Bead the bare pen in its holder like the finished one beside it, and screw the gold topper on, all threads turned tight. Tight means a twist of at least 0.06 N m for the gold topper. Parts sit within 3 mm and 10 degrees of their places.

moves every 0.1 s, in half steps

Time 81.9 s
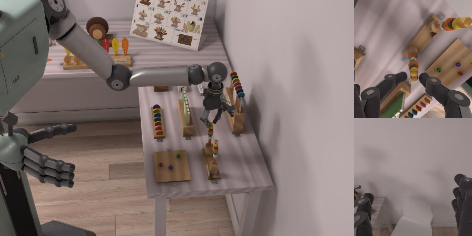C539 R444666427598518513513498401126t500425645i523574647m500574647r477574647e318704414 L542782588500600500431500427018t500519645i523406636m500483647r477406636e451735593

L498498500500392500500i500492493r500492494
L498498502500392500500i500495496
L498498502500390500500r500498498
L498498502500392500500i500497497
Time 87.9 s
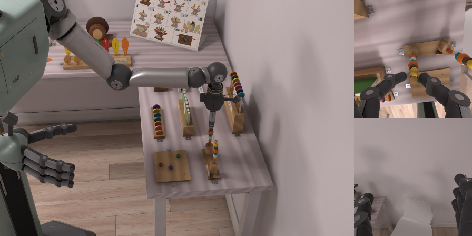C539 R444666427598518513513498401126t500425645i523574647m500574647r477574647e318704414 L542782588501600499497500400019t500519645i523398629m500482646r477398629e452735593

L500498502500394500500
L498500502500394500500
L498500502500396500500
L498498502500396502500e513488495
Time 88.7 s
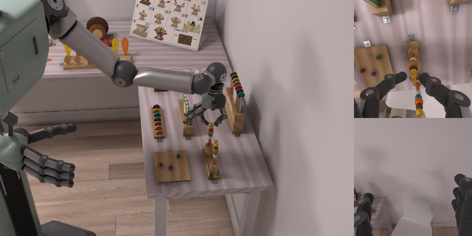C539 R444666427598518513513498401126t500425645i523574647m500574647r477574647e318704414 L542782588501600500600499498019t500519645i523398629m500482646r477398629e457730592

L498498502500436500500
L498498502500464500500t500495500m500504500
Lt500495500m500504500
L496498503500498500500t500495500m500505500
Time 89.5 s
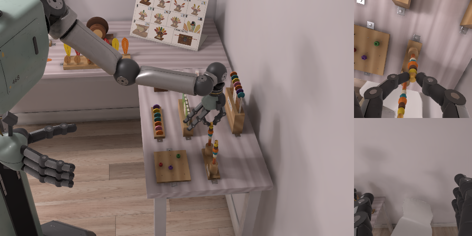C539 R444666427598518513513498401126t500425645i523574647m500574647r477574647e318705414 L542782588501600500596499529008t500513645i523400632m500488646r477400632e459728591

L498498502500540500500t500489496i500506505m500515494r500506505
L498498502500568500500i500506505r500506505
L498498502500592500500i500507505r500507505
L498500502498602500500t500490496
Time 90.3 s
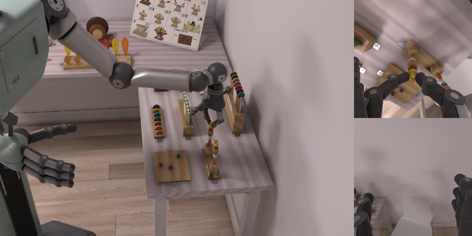C539 R444666427598518513513498401126t500425645i523574647m500574647r477574647e318704414 L542782587501600500556500417007t500513645i523413641m500487646r477413641e454734593

L498498502498604500500i500501500r500501500
L498500502498604498500i500501500r500501500
L498500502498606498500i500502501r500502501
L496498501500606500500i500504502r500504502
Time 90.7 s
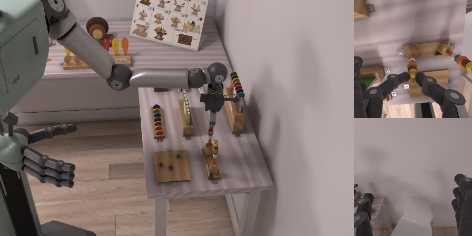C539 R444666427598518513513498401126t500425645i523574647m500574647r477574647e318704414 L542782587501600500491500400007t500513645i523415642m500487646r477415642e452735593

L496498501500606500500
L498498502500606500500
L498498502498604498500i500503501r500503501
L498498502498602500500
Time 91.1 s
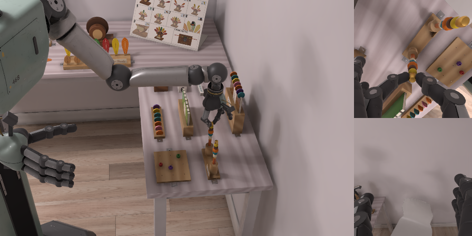C539 R444666427598518513513498401126t500425645i523574647m500574647r477574647e318704414 L542782587501600500417501445007t500513645i523419644m500487646r477419644e451736593

L498500502500602500500
L498498502500604500500i500502501r500502501
L498498502498604500500
L499500504498606500500
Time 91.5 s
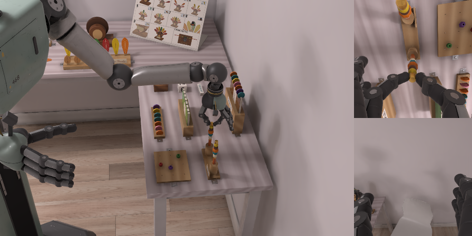C539 R444666427598518513513498401126t500425645i523574647m500574647r477574647e318704414 L542782587501600500402501519007t500513645i523422645m500487646r477422645e453734592

L499498504500604500500t500492496m500513494e521480504
L498498502500586500500t500496499m500506498
L498498502500562500500t500501500i500499500m500499500r500499500
L498498502500520500500
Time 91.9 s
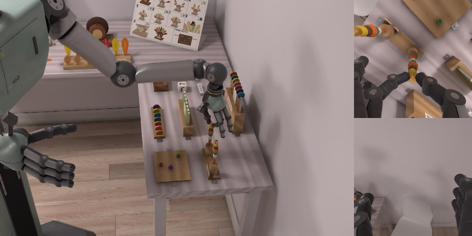C539 R444666427598518513513498401126t500425645i523574647m500574647r477574647e318704414 L542782587501600500433500574009t500514645i523422645m500487646r477422645e456731593

L498500502498472500500t500501500m500499500
L498500500498432500500
L498498500500406500500t500502500m500498500
L498498502500394500500t500504500m500496500
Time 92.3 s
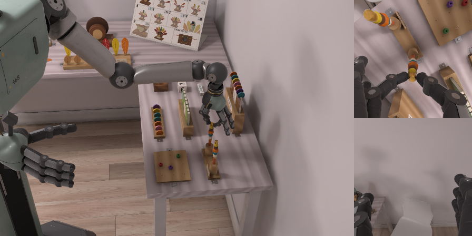C539 R444666427598518513513498401126t500425645i523574647m500574647r477574647e318704414 L542782587500600499408501540012t500515645i523421645m500485647r477421645e454733592

L498498502500394500500t500504499
L498498500500392500500i500490494m500499500r500490494
L498500502502392500500t500502500i500487493r500487493
L498500502502394500500i500486492r500486492
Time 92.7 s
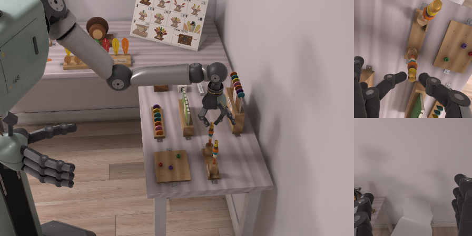C539 R444666427598518513513498401126t500425645i523574647m500574647r477574647e318704414 L542782587500600500408500461019t500519645i523414641m500482647r477414641e452735592

L499498504500396500500i500488492r500488492
L499498504500392500500r500490492
L498498502500394500500i500495496r500492493
L498498500500392500500i500496496r500496497
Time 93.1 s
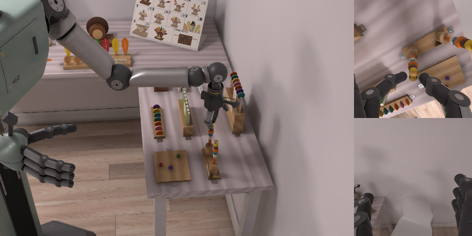C539 R444666427598518513513498401126t500425645i523574647m500574647r477574647e318704414 L542782588501600499463500407019t500519645i523403634m500483647r477402633e452735593

L498498502500392500500i500496496r500496496
L498498502500392500500i500496496
L498500502500396500500i500498498
L496500503500392502500
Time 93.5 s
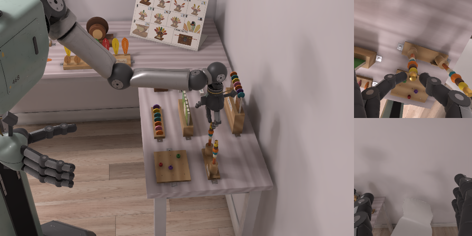C539 R444666427598518513513498401126t500425645i523574647m500574647r477574647e318704414 L542782587501600499542499409019t500519645i523403634m500483647r477398630e453734593

L496498503500394502500e512488498
L498498502502394500500
L498498502502394500500
L498498502500412500500
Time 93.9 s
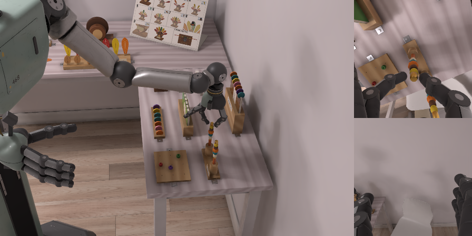C539 R444666427598518513513498401126t500425645i523574647m500574647r477574647e318704414 L542782588501600500594499467019t500519645i523404635m500483647r477398629e456731593

L498498500500432500500
L498500500500462500500
hold
L498498502
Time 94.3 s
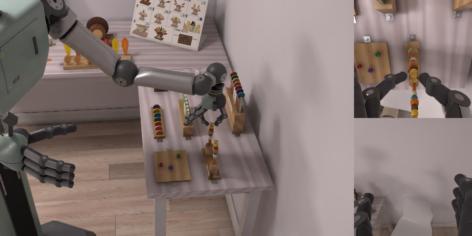C539 R444666427598518513513498401126t500425645i523574647m500574647r477574647e318704414 L542782588501600500600499499019t500519645i523404635m500483647r477398629e457730592

hold
hold
hold
L498498502500504500500
L500496502500506500500t500498500i500493494m500502500
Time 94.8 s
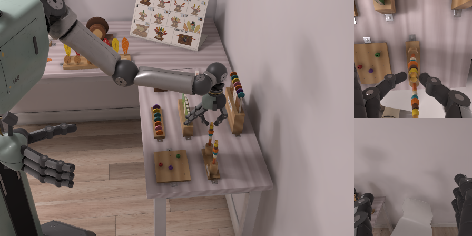C539 R444666427598518513513498401126t500425645i523574647m500574647r477574647e318704414 L542782588501600500600499497019t500519645i523404635m500483647r477398629e458729592

L500498502t500495500m500505500
L498500502t500495500
Lt500495500m500505500
L498502502t500495500m500505500
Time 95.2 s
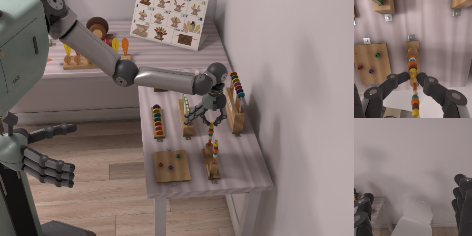C539 R444666427598518513513498401126t500425645i523574647m500574647r477574647e318704414 L542782587501600500600499496010t500515645i523400631m500487647r477398629e458729591

Lt500495498i500498498m500508497r500501501
Lt500485492i500501501m500524487r500503503
Lt500476486i500504503m500537476r500506505
Lt500474485i500506505m500539473r500506505
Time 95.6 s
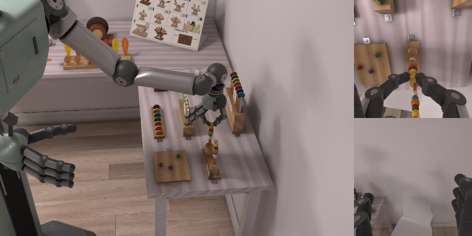C539 R444666427598518513513498401126t500425645i523574647m500574647r477574647e318704414 L542783587501600500600499496006t500512644i523402634m500489646r477401632e458729591

Li500507505m500539473r500506505
Li500506505r500506505
Li500506504r500507505
Li500506504r500507504
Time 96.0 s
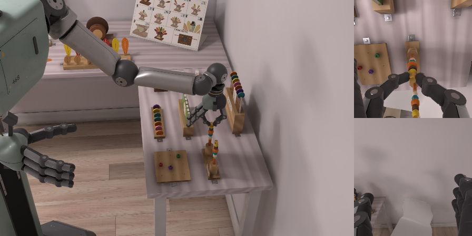C539 R444666427598518513513498401126t500425645i523574647m500574647r477574647e318704414 L542783587501600500600499496006t500512644i523410639m500489646r477409638e458729591

L496496503r500506504
Li500504503r500507504
Li500503502r500507504
Li500501501r500505502
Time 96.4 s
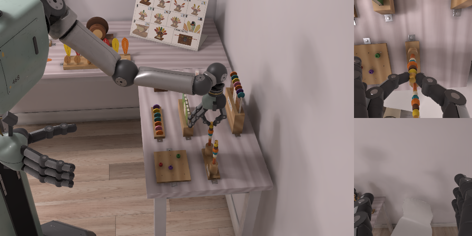C539 R444666427598518513513498401126t500425645i523574647m500574647r477574647e318704414 L542783588501600500600499496006t500512644i523414642m500489646r477417643e457729592

L498498502i500498499r500504502
hold
L498498502498512500500r500504502
L498498502498532500500
L498498502500558500500
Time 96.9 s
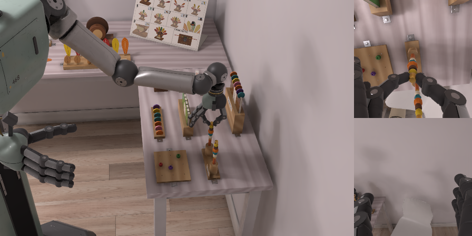C539 R444666427598518513513498401126t500425645i523574647m500574647r477574647e318704414 L542782588501600499599499485006t500512644i523412641m500489646r477421645e457730592

L496500503500580500500
L496500503500596500500
L498500502500598498500
L498500502500600498500
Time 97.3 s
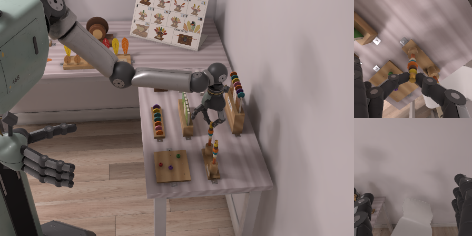C539 R444666427598518513513498401126t500425645i523574647m500574647r477574647e318704414 L542783587501600500568500427006t500512644i523412641m500489646r477422645e454733593

L498500502500600500500
L498498502498600500500
L498498502498602500500
L498498502500600498500
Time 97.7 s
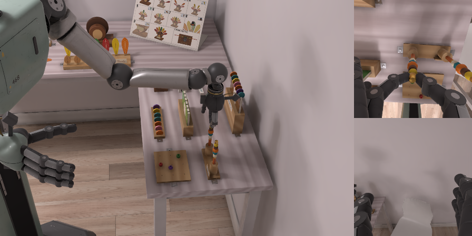C539 R444666427598518513513498401126t500425645i523574647m500574647r477574647e318704414 L542783587500600500500500400006t500512644i523412641m500489646r477422645e452735593

L498498502500600498500
L498498502498600500500
L498498502498600500500
L498498502500598500500
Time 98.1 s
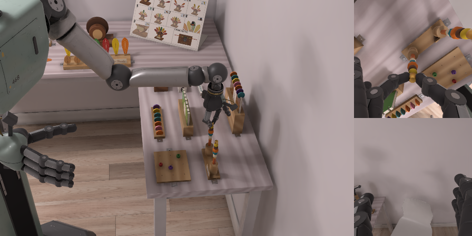C539 R444666427598518513513498401126t500425645i523574647m500574647r477574647e318704414 L542783587500600500431500428006t500512644i523412641m500489646r477422645e451735593

L498498502500600498500
L498498502498600500500
L498498502498602500500
L498498502500596500500
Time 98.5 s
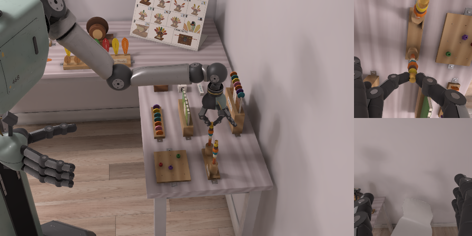C539 R444666427598518513513498401126t500425645i523574647m500574647r477574647e318704414 L542783587501600500400501495006t500512644i523412641m500489646r477422645e452735593

L498500502500582500500
L498498502500568500500
L498498502500554500500e514486501
L498498502498540500500
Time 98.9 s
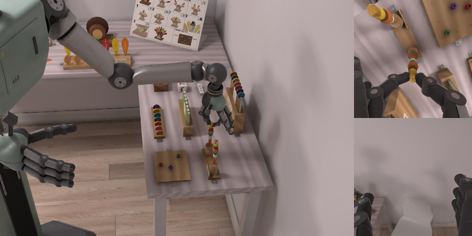C539 R444666427598518513513498401126t500425645i523574647m500574647r477574647e318704414 L542783587501600500411501546006t500512644i523412641m500489646r477422645e454733593

L498498502498526500500
L498498502500514500500
L498498500500506500500
hold
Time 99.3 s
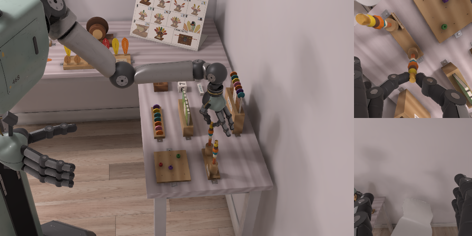C539 R444666427598518513513498401126t500425645i523574647m500574647r477574647e318704414 L542783587501600500418501557006t500512644i523412641m500489646r477422645e455732593

hold
hold
hold
L498498502500506500500
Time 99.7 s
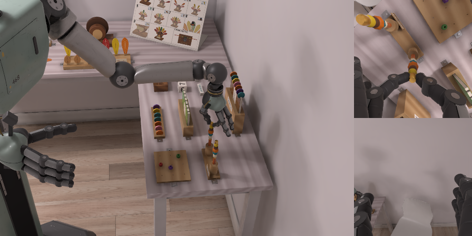C539 R444666427598518513513498401126t500425645i523574647m500574647r477574647e318704414 L542783587501600500418501557006t500512644i523412641m500489646r477422645e455732593

L498498502500514500500t500476487m500540472
L498498502500522500500
L498498502500526500500
L497498505500524500500
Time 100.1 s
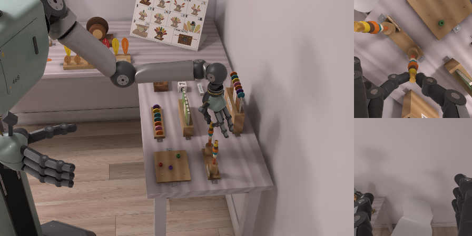C539 R444666427598518513513498401126t500425645i523574647m500574647r477574647e318704414 L542783587501600500427501568006t500512644i523412641m500489646r477422645e455732593

L497498505500520500500
L498498502500514500500
L498498502500510500500
hold
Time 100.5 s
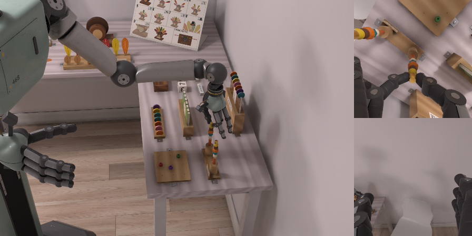C539 R444666427598518513513498401126t500425645i523574647m500574647r477574647e318704414 L542783588501600500435501576006t500512644i523412641m500489646r477422645e456731593

hold
hold
hold
Le491508498
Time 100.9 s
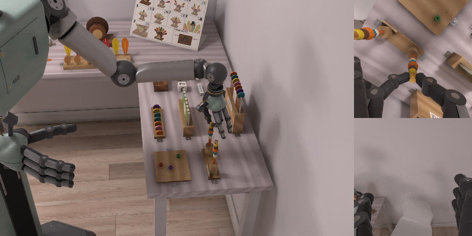C539 R444666427598518513513498401126t500425645i523574647m500574647r477574647e318704414 L542783588501600500435501576006t500512644i523412641m500489646r477422645e456731593

hold
Le487512498
hold
Le492508500
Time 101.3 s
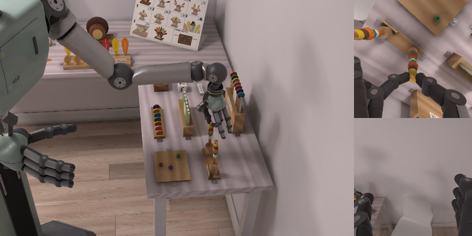C539 R444666427598518513513498401126t500425645i523574647m500574647r477574647e318704414 L542783588501600500435501576006t500512644i523412641m500489646r477422645e453734593

hold
Lt500477488m500539474e494506501
Lt500489495m500521490
Lt500501500m500501500
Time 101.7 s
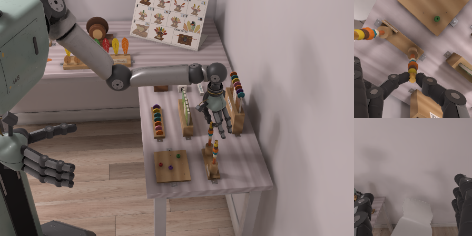C539 R444666427598518513513498401126t500425645i523574647m500574647r477574647e318705414 L542783588501600500436501576007t500513644i523412641m500488646r477422645e452736593

Lm500499500
hold
Lt500500499
Lt500501500m500500499
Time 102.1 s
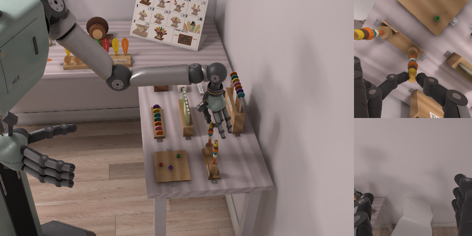C539 R444666427598518513513498401126t500425645i523574647m500574647r477574647e318705414 L542783588501600500436501577011t500514644i523412641m500486647r477422645e452736593

Lt500506500i500498499m500495499r500497499
Lt500511501i500494495m500490500r500486492
Lt500513500i500491493m500488500r500482489
Lt500509501i500489492m500492501r500483489
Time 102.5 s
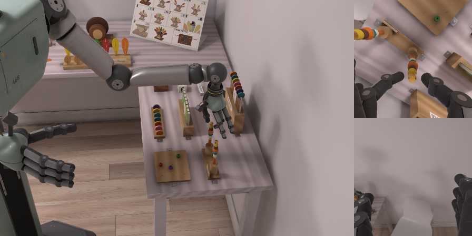C539 R444666427598518513513498401126t500425645i523574647m500574647r477574647e318704414 L542783588501600500436500577030t500524644i523406636m500476646r477408638e452736593

Li500490492r500488491
Lm500499500r500493494
Lr500496496
Li500498498r500497497
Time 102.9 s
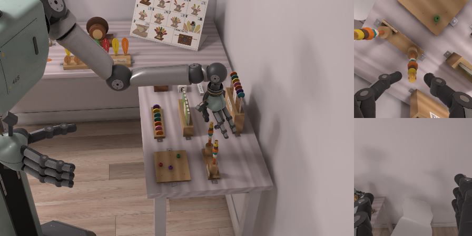C539 R444666427598518513513498401126t500425645i523574647m500574647r477574647e318704414 L542783588501600500436500577035t500527645i523398630m500474646r477399630e452736593

L496486501
L494468501
L482460503499500494500
L460462505497500486500
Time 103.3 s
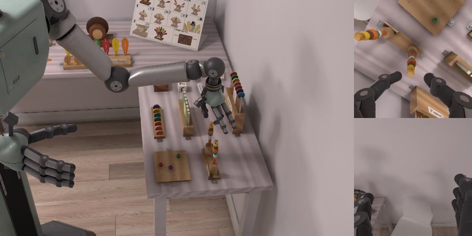C539 R444666427598518513513498401126t500425645i523574647m500574647r477574647e318704414 L540776588504600500436503577035t500527645i523398629m500474646r477398629e450737592

L434474506498500478500
L416482506499500472500e388568499
L408488507498500470500
L414490506497500472500
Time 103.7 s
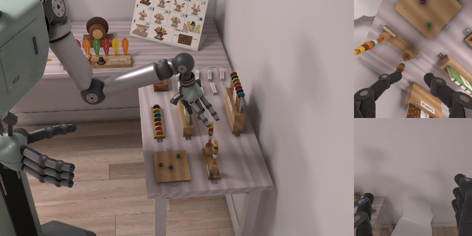C539 R444666427598518513513498401126t500425645i523574647m500574647r477574647e318705414 L522772589525597498438517576035t500527645i523397629m500474646r477398629e427750591

L434492506498500478500
L454496505499500484500
L474498505499500492500
L491500504500500498500
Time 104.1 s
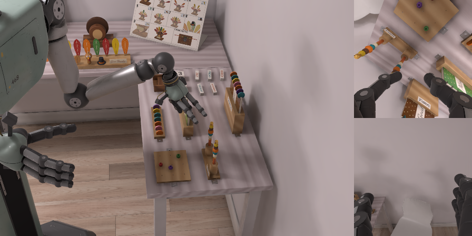C539 R444666427598518513513498401126t500425645i523574647m500574647r477574647e319704414 L514771589535594497440525576035t500527645i523397629m500474646r477398629e412755590

hold
hold
hold
hold
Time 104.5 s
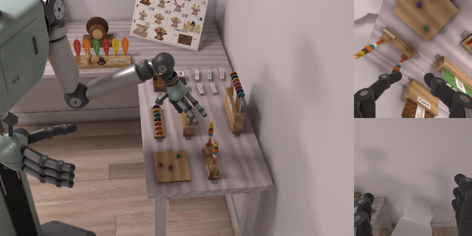C539 R444666427598518513513498401126t500425645i523574647m500574647r477574647e319704414 L514772589535594498440524576035t500527645i523397629m500474646r477398629e412755590

hold
L498502502
hold
hold
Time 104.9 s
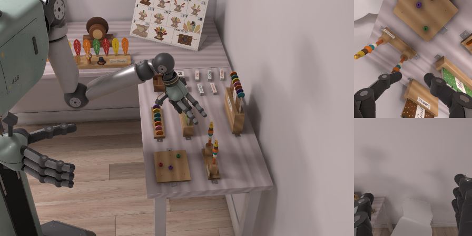C539 R444666427598518513513498401126t500425645i523574647m500574647r477574647e319704414 L514772589535594498440524576035t500527645i523397629m500474646r477398629e412755590

hold
hold
hold
hold
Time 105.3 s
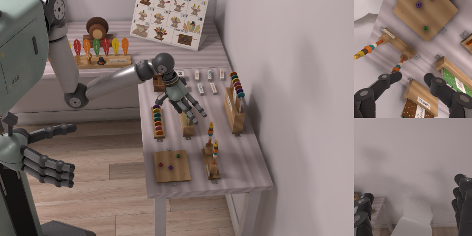C539 R444666427598518513513498401126t500425645i523574647m500574647r477574647e319704414 L514772589535594498440524576035t500527645i523397629m500474646r477398629e412755590

hold
hold
hold
hold
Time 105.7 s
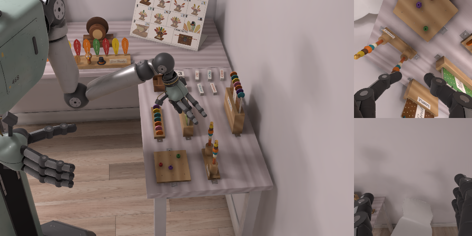C539 R444666427598518513513498401126t500425645i523574647m500574647r477574647e319704414 L514772589535594498440524576035t500527645i523397629m500474646r477398629e412755590

done
